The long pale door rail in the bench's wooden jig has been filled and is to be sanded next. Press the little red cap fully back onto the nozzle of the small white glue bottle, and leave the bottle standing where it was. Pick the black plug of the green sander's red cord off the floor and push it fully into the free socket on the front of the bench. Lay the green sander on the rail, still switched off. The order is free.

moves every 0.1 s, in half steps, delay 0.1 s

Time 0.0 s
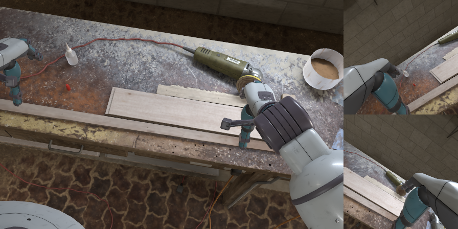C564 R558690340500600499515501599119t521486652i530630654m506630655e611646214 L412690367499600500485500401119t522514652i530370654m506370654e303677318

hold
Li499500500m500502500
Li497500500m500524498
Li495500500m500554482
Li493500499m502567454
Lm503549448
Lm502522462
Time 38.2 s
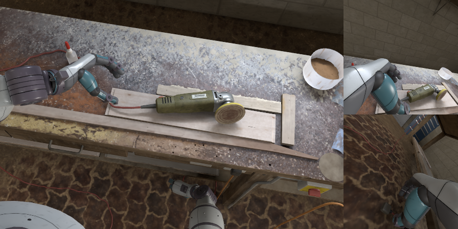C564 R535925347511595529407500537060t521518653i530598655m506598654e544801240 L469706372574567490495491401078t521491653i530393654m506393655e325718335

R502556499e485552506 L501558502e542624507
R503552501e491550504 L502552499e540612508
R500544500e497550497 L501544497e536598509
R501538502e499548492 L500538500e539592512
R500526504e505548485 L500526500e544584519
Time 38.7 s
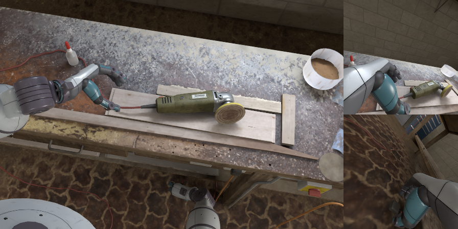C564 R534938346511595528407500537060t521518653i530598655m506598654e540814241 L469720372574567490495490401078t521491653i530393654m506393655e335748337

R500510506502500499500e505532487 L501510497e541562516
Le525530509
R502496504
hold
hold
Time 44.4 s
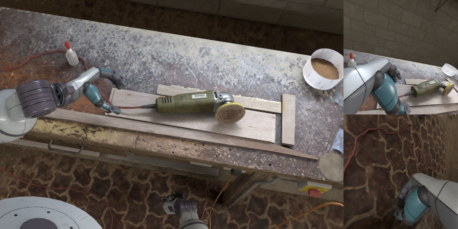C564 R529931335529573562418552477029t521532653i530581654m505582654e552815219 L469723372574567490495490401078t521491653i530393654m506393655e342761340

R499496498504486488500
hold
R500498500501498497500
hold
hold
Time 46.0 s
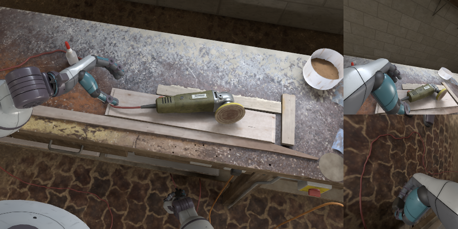C564 R529913336529567568427561470029t521532653i530581654m505582654e563796223 L469706372574567490495491401078t521491653i530393654m506393655e347749338

R501458502e510450509 L500458500e505462491
R500458500e510450509 L500458500e505462491
R501454502e512448508 L500456500e506460493
R500456500501500502500e511450506 L500456500e504460494
R500456500e511450506 L500456500e504460494
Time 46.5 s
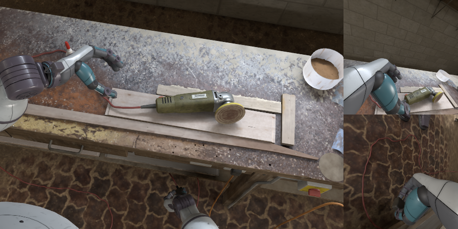C564 R529902336529567568427561470029t521532653i530581654m505582654e565783226 L469695372574567490495491401078t521491653i530393654m506393655e348739336

R499456498e511450506 L500456500e505460496
R501456502e509452507 L500458500e504462494
R500458500e507454508 L500458500e504462494
R500458500e507452508 L500458500e504462494
R500454500e509450507 L500456500e505460496
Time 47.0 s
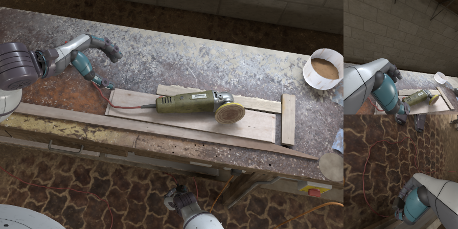C564 R529891336528567568426561470029t521532653i530581654m505582654e568771228 L469684372574567490495491401078t521491653i530393654m506393655e350729334

R500456500e509450507 L500458500e505460496
R500456500e512450508 L500456500e505460496
R499458498e510450509 L500458500e507462495
R499458498e510448509 L500460500e506464493
R499464498e507450512 L500466500e504468490
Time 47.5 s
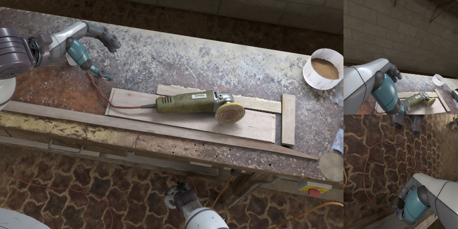C564 R529880336528567568426561470029t521532653i530581654m505582654e570758230 L469673372574567490495491401078t521491653i530393654m506393655e351719333

R501474497e502454514 L500474500e503474486
R500486496e503468514 L501488502e504488488
R498496494e506484509 L501498502e504500494
Re505498502
hold
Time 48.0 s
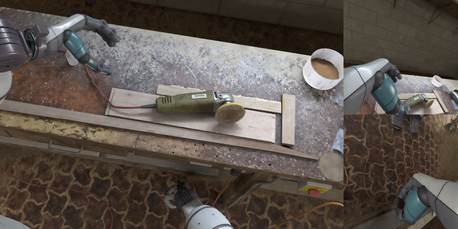C564 R529875335528568568426561470029t521532653i530581654m505582654e571749233 L469668372574567490495491401078t521491653i530393654m506393655e352714330

hold
hold
hold
R506488498500496494500
R512474493499490487500
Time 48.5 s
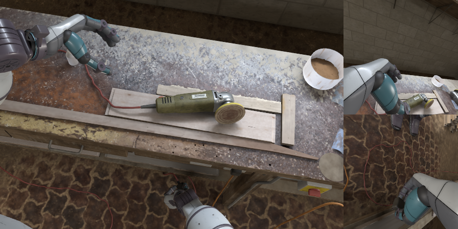C564 R529875335528568568427561470029t521532653i530581654m505582654e571749233 L469668372574567490495491401078t521491653i530393654m506393655e352714331

R521456487501484480500
R526444483500480474500
R529438482499476470500
R528436484500476468500
R530436483500476468500
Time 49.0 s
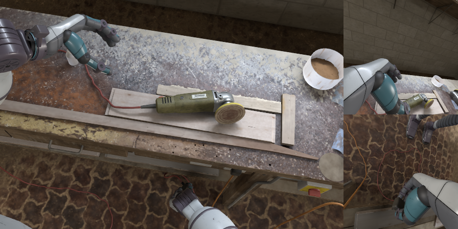C564 R535862331530562572447574458029t521532653i530581654m505582654e578743230 L469668372574567490495491401078t521491653i530393654m506393655e352714331

R531436481500476468500
R532434483498476468500
R529436482498476468500
R530436483500476468500
R531438481500476468500
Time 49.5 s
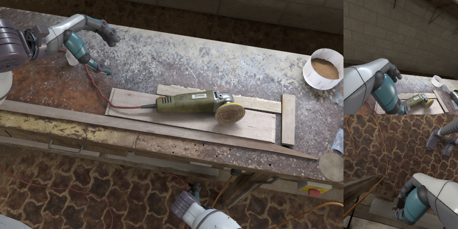C564 R543845326530555578479583449029t521532653i530581654m505582654e588734228 L469668372574567490495491401078t521491653i530393654m506393655e352714331

R529436482500476468500
R530436483500476468500
R524440484500476468500
R517446489499478466500
R503454492499478466500
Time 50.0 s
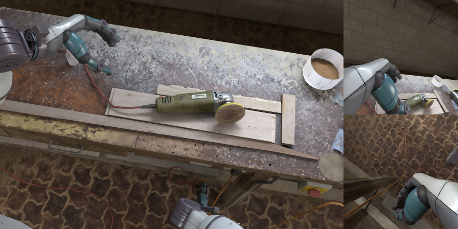C564 R550829322526548584515584447029t521532653i530581654m505582654e595725226 L469668372574567490495491401078t521491653i530393654m506393655e352714331

R493460499501480465500
R487462501501480465500
R486462502501480465500
R486464502499480466500
R487466501499480466500
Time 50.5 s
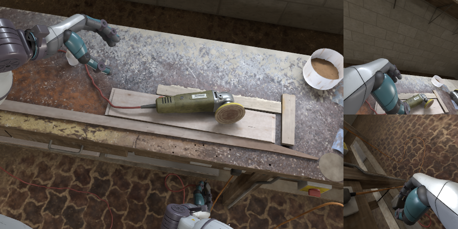C564 R548819322523541588549573453029t520532653i530581654m505582654e595725228 L469668372574567490495491401078t521491653i530393654m506393655e352714331

R487464501501480465500
R486462502501480465500
R486462502501480465500
R487464501501480465500
R487464501501480465500
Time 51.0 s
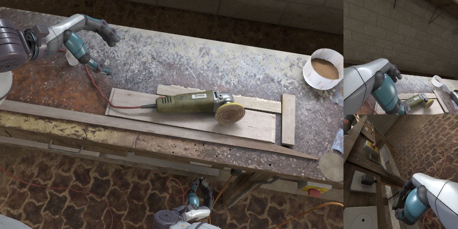C564 R544809322518536592576554464029t520532653i530581654m505582654e594727231 L469668372574567490495491401078t521491653i530393654m506393655e352714331

R487464501501480465500
R487462501502480467500
R487464501502480467500
R488462503501480465500
R489464505499480466500t507545482i499468487m501486495
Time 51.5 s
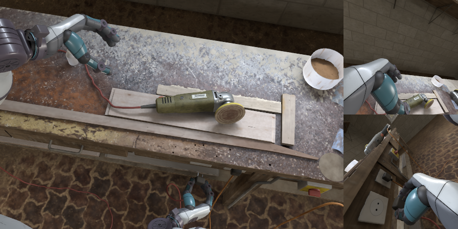C564 R541799323511532594594527480029t520532653i530581654m505582654e594727233 L469668372574567490495491401078t521491653i530393654m506393655e352714331

R496464512498484468500
R505466522497490471500
R508472525496496476500
R506484519496498484500
R502492510499500492500
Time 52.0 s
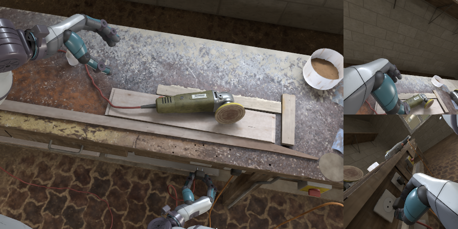C564 R541791327510533594599502489029t522531653i523581654m505580653e595724236 L469668372574567490495491401078t521491653i530393654m506393655e352714331

R502496504
Rt504545481m501489496
hold
hold
hold
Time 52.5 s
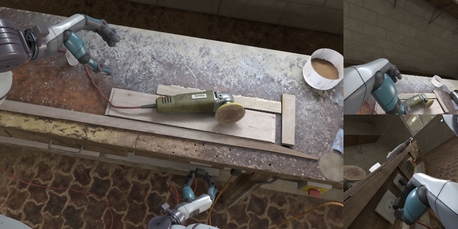C564 R541791328510533594599500489029t521531653i523581654m505580653e595724237 L469668372574567490495491401078t521491653i530393654m506393655e352714331

hold
R500498500500498496500
R502496499501498491500t503545482i506467487
R503494501503496486500
R503492503503496486500
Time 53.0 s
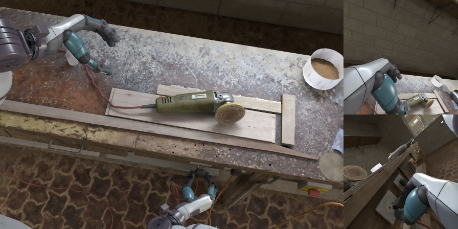C564 R541790327511532594599496490029t521531653i524581654m505580653e595724237 L469668372574567490495491401078t521491653i530393654m506393655e352714331

R502492506502496488500
R502496510501498493500
R503498512
R503500514
R503500514
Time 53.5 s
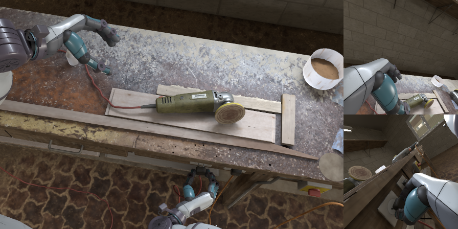C564 R542789330511530595599489492029t520532653i525581654m505581654e594724239 L469668372574567490495491401078t521491653i530393654m506393655e352714331

R502500514
R503500518
R502500521
hold
Rt508545481i504469488m501486494
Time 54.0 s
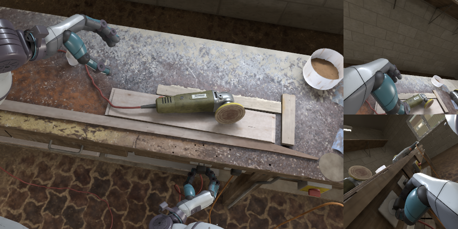C564 R542789330511530595599489492029t518532653i525581654m505581654e594724239 L469667372574567491495491401078t521491653i530393654m506393655e352714331

hold
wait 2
R501500519502500499500
R501500519503500501500
R501498519502500504500
R503498518502500506500
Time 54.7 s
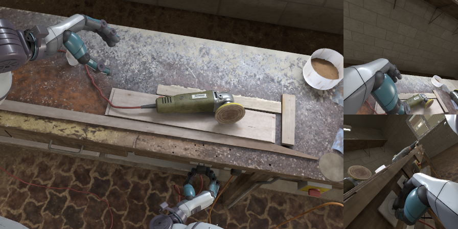C564 R542789330511530595599490492029t520532652i529582654m506582654e594724239 L469667372574567491495491401078t521491653i530393654m506393655e352714331

R502498516503500507500
R500500517503500507500
R500500517502500506500
R501500513
R501498513
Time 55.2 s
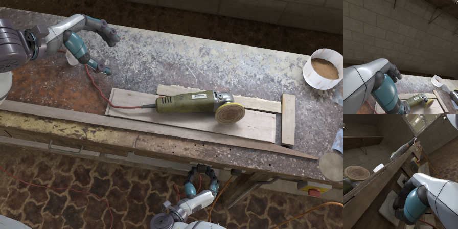C564 R542789332509529595600497492029t521532652i529582655m507582654e595724238 L469668372574567491495491401078t521491653i530393654m506393655e352714331

hold
hold
hold
R501498508500500500500
R502500514501500502500
R502500521502500504500
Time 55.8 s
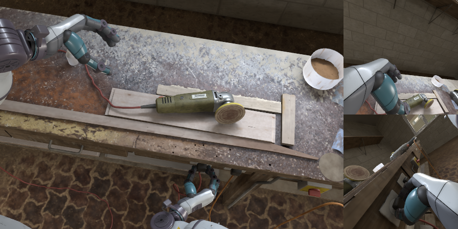C564 R542789332509530595600497492029t521532652i529582655m507582654e595724239 L469668372574567491495491401078t521491653i530393654m506393655e352714331

R503498523502500504500
R504498526502500504500
R506500530
R505500533
R505500535
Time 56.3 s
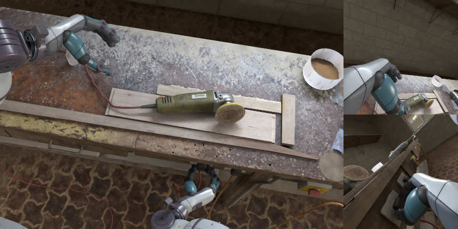C564 R543789334508530595600500491029t520532652i529581654m507581653e595723239 L469667372574567491495491400078t521491653i530393654m506393655e352714331

R505500535
R505500533
hold
hold
R505500533
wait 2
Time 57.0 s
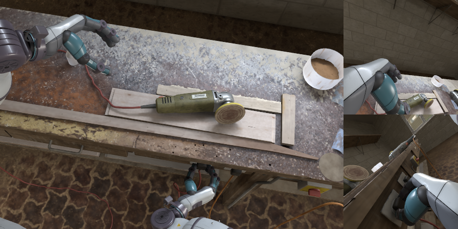C564 R543789334509530595600501490029t520531652i529580654m507581653e595724239 L469667371574567491495491400078t521491653i530393654m506393655e352714331

R500500500t503524494i500484496m500493498
R499500498t500499500i500499500m500499500 L500504506
R499500498i500500499m500500499
R498498496i500500499m500501500
R496498491t500500499i500500499
R496500480i500501500m500501500
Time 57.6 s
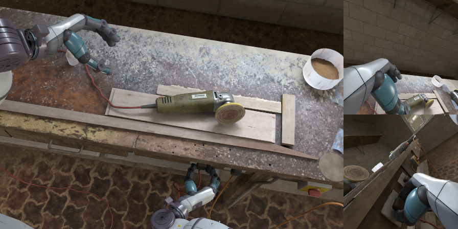C564 R543789334508529595600500491034t520529653i529583654m507583653e595724239 L469668372574567490495491401078t521491653i530393654m506393655e352714331

R495500467t500496500i500504500m500505500
R494500459t500493500i500509500m500510500
R497500445t501491501i500512501m499512501
R500500437t501491501i500512501m499512501
R503500438t501492501i500509501m499509501
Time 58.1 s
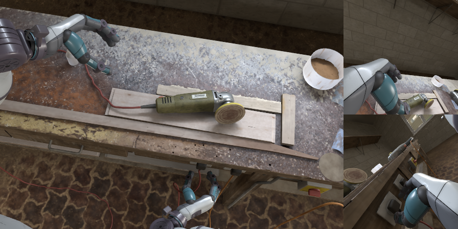C564 R542789325508529595600500491049t520523652i529591654m506592654e596723234 L469668372574567490495491401078t521491653i530393654m506393655e352714331

R501500450m500505500
R503500471
hold
hold
hold
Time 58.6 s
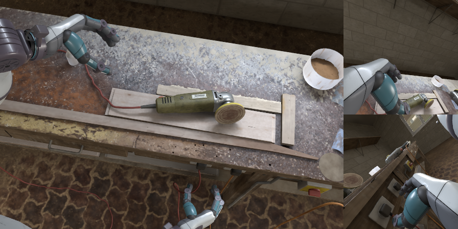C564 R542789315508529595600500492065t521515653i529600655m506601654e598721229 L469668372574567490495491401078t521491653i530393654m506393655e352714331

hold
hold
hold
hold
hold
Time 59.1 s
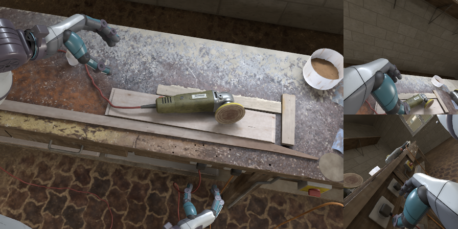C564 R542789315508529595600500491065t521515653i529600655m506601654e598722229 L469668372574567490495491401078t521491653i530393654m506393655e352714331

hold
hold
hold
hold
hold
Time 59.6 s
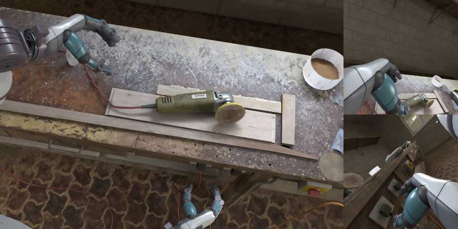C564 R542789315508529595600500491065t521515653i529600655m506601654e598722229 L469668372574567490495491401078t521491653i530393654m506393655e352714331

done
